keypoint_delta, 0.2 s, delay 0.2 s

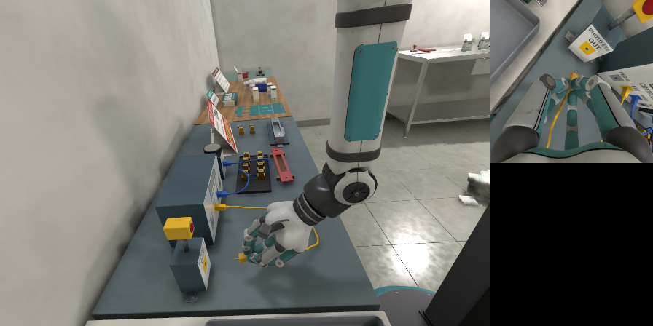R -23 421 322, -69 72 3, 19 15 97, 10, tips 0 -12 146, 10 -4 145, 7 10 146, -7 13 146, -12 -6 146. Camera 503, -5 52 85, 99 10 0

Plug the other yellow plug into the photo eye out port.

R466528502486483506483483485t500501499i498501499m498498498r501495498l503503498
